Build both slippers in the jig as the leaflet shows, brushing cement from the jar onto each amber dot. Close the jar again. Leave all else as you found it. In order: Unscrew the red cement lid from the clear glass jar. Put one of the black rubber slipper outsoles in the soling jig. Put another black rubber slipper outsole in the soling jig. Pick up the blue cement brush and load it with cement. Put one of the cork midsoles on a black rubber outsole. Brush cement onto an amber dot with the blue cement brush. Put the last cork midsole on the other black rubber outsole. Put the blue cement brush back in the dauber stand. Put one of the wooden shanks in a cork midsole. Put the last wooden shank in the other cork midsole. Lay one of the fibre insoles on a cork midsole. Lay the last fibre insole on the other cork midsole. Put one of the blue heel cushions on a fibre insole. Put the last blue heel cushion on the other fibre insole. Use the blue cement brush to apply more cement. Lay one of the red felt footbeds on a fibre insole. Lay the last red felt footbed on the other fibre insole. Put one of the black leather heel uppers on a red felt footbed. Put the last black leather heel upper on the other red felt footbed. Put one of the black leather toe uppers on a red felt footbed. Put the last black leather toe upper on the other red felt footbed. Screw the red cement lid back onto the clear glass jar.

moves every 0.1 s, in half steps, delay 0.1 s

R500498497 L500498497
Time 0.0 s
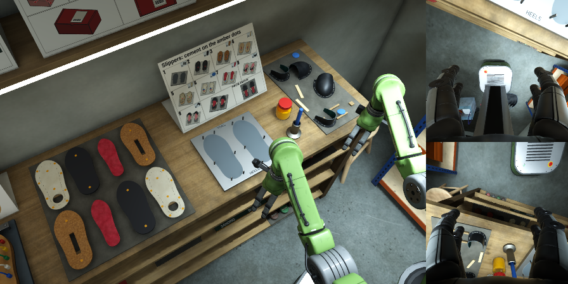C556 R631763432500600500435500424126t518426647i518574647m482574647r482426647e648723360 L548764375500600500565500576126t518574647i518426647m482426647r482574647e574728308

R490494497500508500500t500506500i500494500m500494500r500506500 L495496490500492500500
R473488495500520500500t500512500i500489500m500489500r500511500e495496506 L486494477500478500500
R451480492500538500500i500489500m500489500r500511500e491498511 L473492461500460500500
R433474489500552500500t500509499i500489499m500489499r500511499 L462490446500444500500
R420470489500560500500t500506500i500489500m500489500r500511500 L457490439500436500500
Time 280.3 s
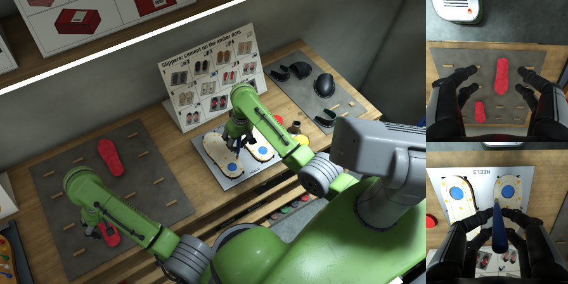C556 R520766427495600503414497449009t519488646i518514647m482506645r482495645e575720370 L424750348500600500414500449070t519543647i518457647m482457647r482544647e487714310

R504510498
R503500500
R503490500
R504480495
R510478479
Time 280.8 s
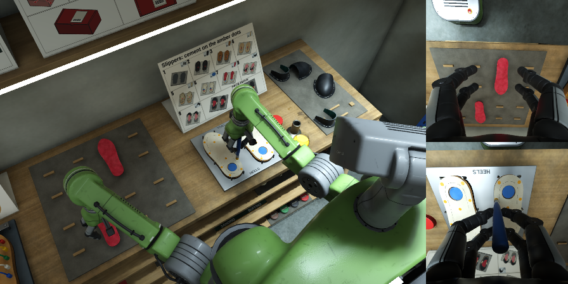C556 R521765427494600503414497449009t519488646i518514647m482506645r482495645e576720370 L424750348500600500414500449070t519543647i518457647m482457647r482544647e486714310

R515482461
R520492449
R519500450
R512510468
R505514488
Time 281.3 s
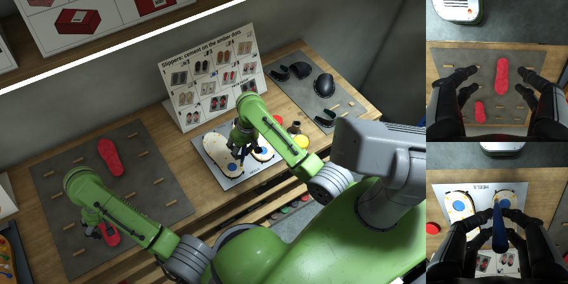C556 R524764416494600504414497449009t519488646i518514647m482506645r482495645e582721362 L424750347500600500414500449070t519543647i518457647m482457647r482544647e486714310

R501518498
R502516501
R503508500
hold
R503490497
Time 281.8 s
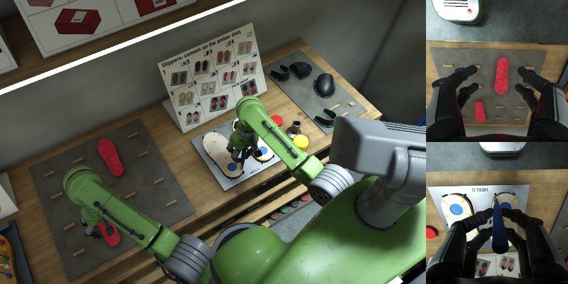C556 R524767417494600503414497449009t519488646i518514647m482506645r482495645e582722362 L424750348500600500414500449070t519543647i518457647m482457647r482544647e486714310

R500480497
R482478487
R463482476
R450492470
R454500471
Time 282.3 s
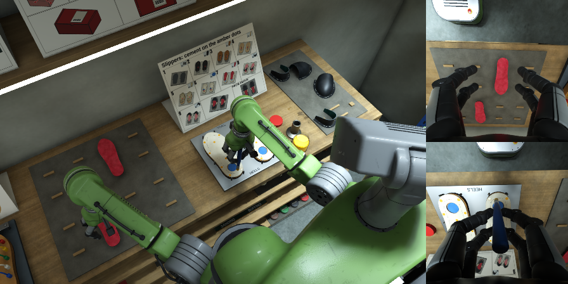C556 R517763413495600503414497449009t519488646i518514647m482506645r482495645e578719362 L424750348500600500414500449070t519543647i518457647m482457647r482544647e486714311

R472508481
R491512492
R503516497
R506516500
hold
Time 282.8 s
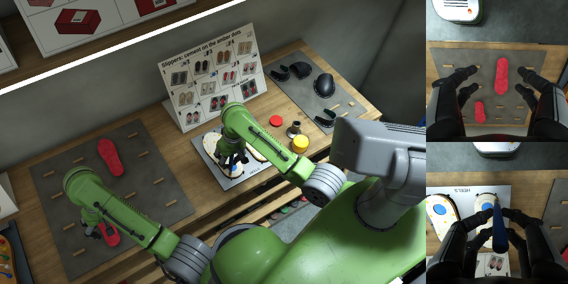C556 R513766410495600503414497449009t519488646i518514647m482506645r482495645e576720362 L424750348500600500414500449070t519543647i518457647m482457647r482544647e486714310

hold
R501490498
R499480502
R487476515
R477482530
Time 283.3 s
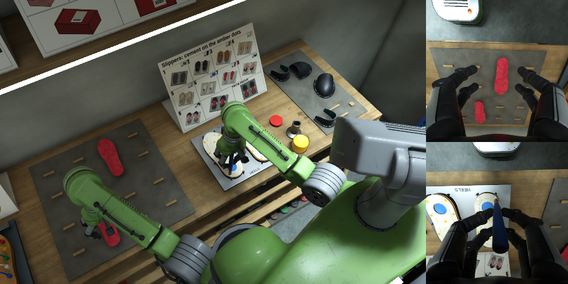C556 R512764411494600503414497449009t519488646i518514647m482506645r482495645e575719363 L424750348500600500414500449070t519543647i518457647m482457647r482544647e486714310

R469492539
R469500536
R480508523
R495512506
R504516498
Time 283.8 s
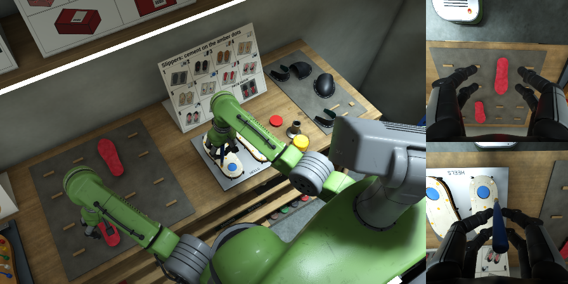C556 R506765419495600503414497449009t519488646i518514647m482506645r482495645e568717369 L424750348500600500414500449070t519543647i518457647m482457647r482544647e487714310

R505514497
R504510498
hold
hold
hold
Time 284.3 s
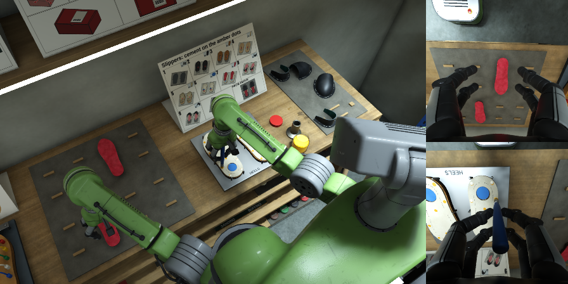C556 R506767419494600503414497449009t519488646i518514647m482506645r482495645e569718369 L424750348500600500414500449070t519543647i518457647m482457647r482544647e486714310

R503490500
R503482503500502500500
R510478519
R518484534
R523492544
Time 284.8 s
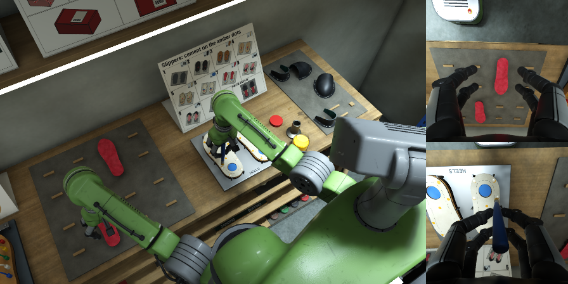C556 R508764422494600503414497450009t519488646i518514647m482506645r482495645e569716371 L424750348500600500414500449070t519543647i518457647m482457647r482544647e487714310

R522502542
R513508527
R508514509
R503514500
R503514497
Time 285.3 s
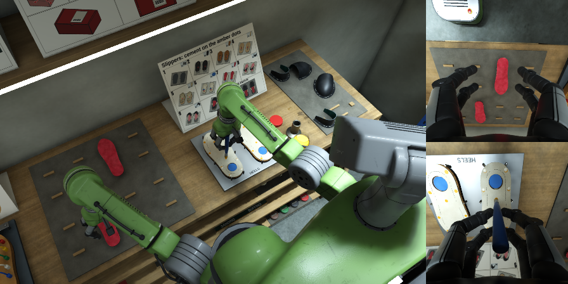C556 R510766429495600503414497450009t519488646i518514647m482506645r482495645e569717374 L424750348500600500414500449070t519543647i518457647m482457647r482544647e487714310

R503508497
R501500498
R501492498
R497482500
R472478511
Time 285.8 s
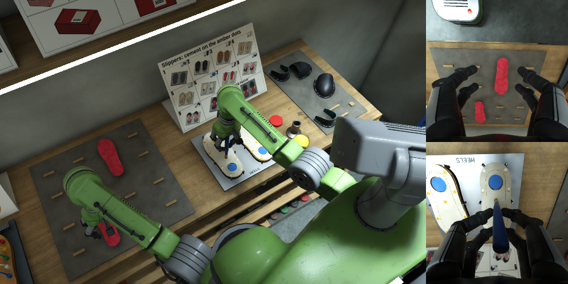C556 R510766428495600503414497450009t519489646i518514647m482506645r482495645e568717374 L424750348500600500414500449070t519543647i518457647m482457647r482544647e487714310

R446480520
R431490525
R434500525
R459508514
R488512505
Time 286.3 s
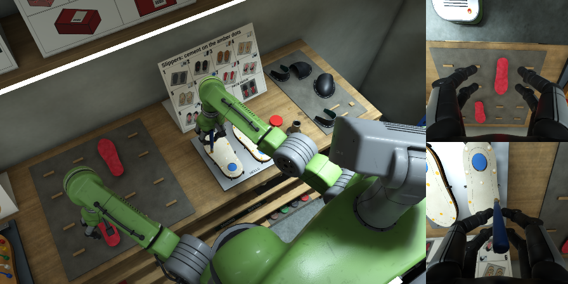C556 R495764434495600502414497450009t519489646i518514647m482506645r482495645e556710382 L424750348500600500414500449070t519543647i518457647m482457647r482544647e487714310

R504516498
R507514498
R504508498
hold
R501492498
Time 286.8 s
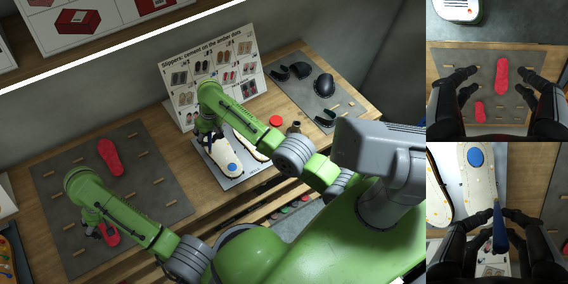C556 R495767434495600503414497450009t519489646i518514647m482506645r482495645e557712381 L424750347500600500414500449070t519543647i518457647m482457647r482544647e487714310

R500482503
R492476525
R486480546
R482490558
R481500555
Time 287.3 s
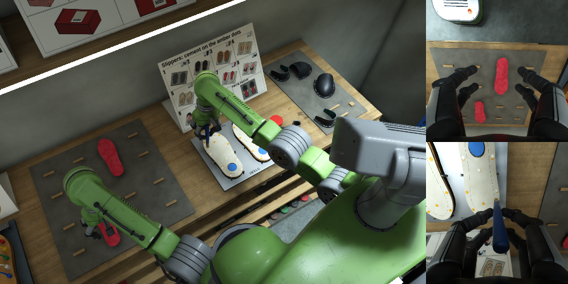C556 R492763442495600503414497450009t519489646i518514647m482506645r482495645e552706388 L424750348500600500414500449070t519543647i518457647m482457647r482544647e487714310

R488508535
R498514511
R504516498
R504512495
R503508497
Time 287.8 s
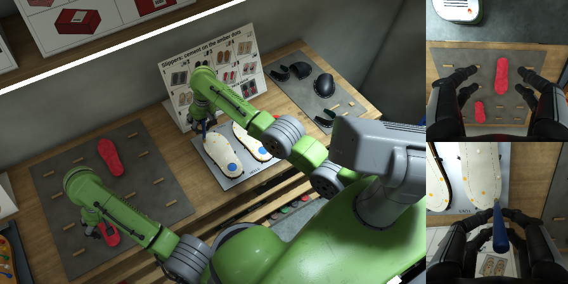C556 R490767446495600503414497450009t519489646i518514647m482506645r482495645e550704391 L424750348500600500414500449070t519543647i518457647m482457647r482544647e487714310

R503502500
R503492500
R506482500
R523478498
R539480497
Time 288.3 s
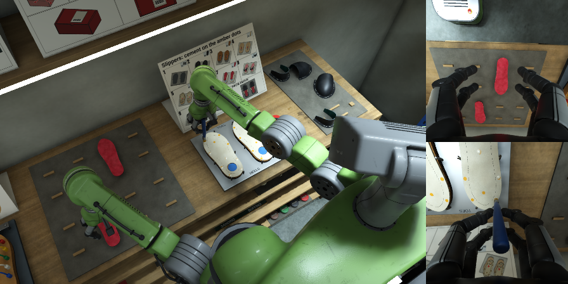C556 R491765447495600503414497450009t519489646i518514647m482506645r482495645e551704391 L424750348500600500414500449070t519543647i518457647m482457647r482544647e487714310

R548490499
R545500499
R531510500
R511514499
R503518500
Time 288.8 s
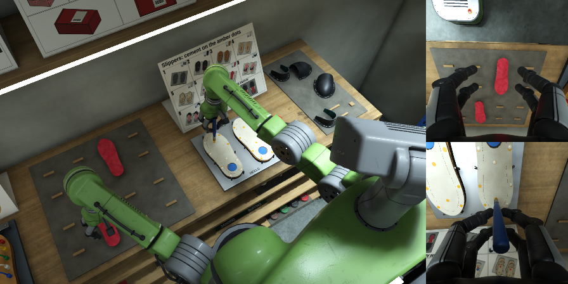C556 R500765447494600503414497450009t519489646i518514647m482506645r482495645e557708389 L424750348500600500414500449070t519543647i518457647m482457647r482544647e487714310

R501516498
hold
hold
R505494497
R506486500500498500500
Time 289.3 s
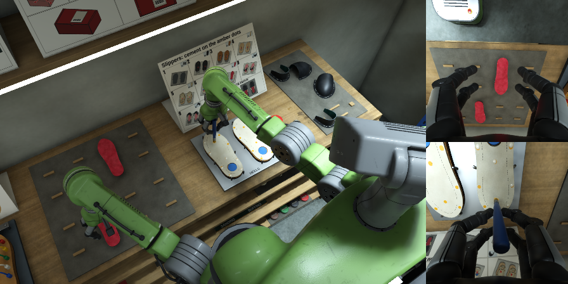C556 R500767446495600503414497450009t519489646i518514647m482506645r482495645e557709389 L424750348500600500414500449070t519543647i518457647m482457647r482544647e487714310

R512480513
R522480530
R526490538
R524500536
R517508523
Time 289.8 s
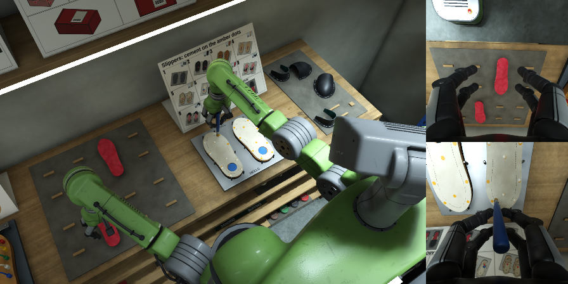C556 R504764454495600503414497449009t519489646i518514647m482506645r482495645e558706393 L424750348500600500414500449070t519543647i518457647m482457647r482544647e487714310

R508512507
R501514498
R503514497
R503510497
R504504498
